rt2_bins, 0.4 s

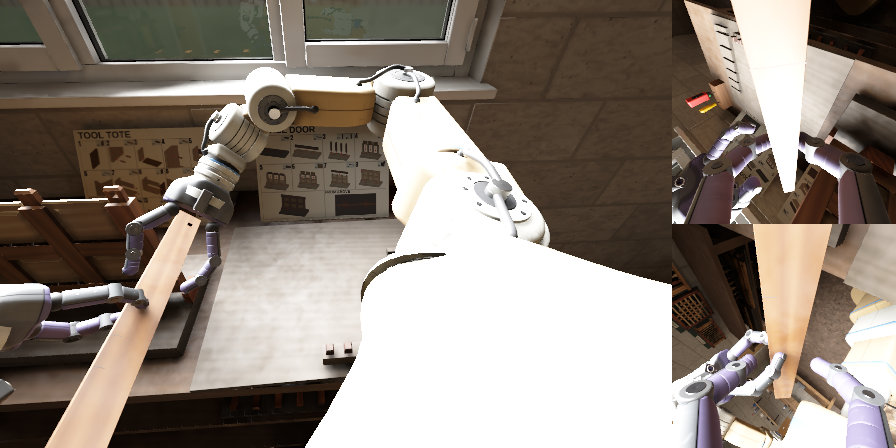R 384 -220 283, 10 80 -59, -69 -37 -62, 57, tips 0 -37 146, 0 37 146. L 397 -167 260, -20 -68 -71, 62 48 -63, 19, tips 0 18 145, 0 -18 146. Base. Head -66 40. Camera 52 -84 599, 31 -69 -65, -91 -41 0

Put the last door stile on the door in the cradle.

0 129 130 128 128 128 128 140 128 128 128 128 128 128 129 129 128 128 128 128 245 128 128 128 128 128 128 164 161 97 128 128
